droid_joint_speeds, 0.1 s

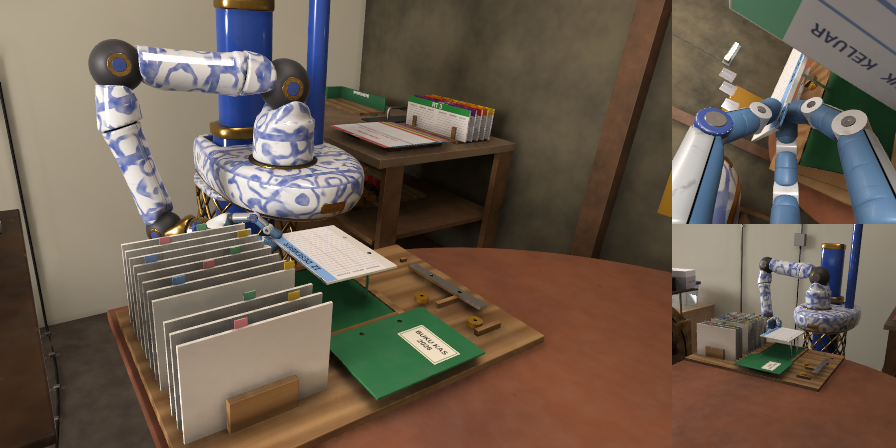R joints 97 78 10 118 48 77 -4, 281 -126 112, 76 64 9, 6 7 -100, 0, tips 0 -10 146, 7 4 145, -3 5 145. Torso joints 549. Base. Camera 1071 -517 524, -77 51 -39, 53 84 6

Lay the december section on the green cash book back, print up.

[0.00, 0.00, 0.00, 0.00, 0.00, 0.00, 0.00, 0.82, 0.000, 0.000, 0.000, 0.000, 0.000, 0.000, 0.000, 0.000, 0.000, 0.000, 0.000, 0.000, 0.00]
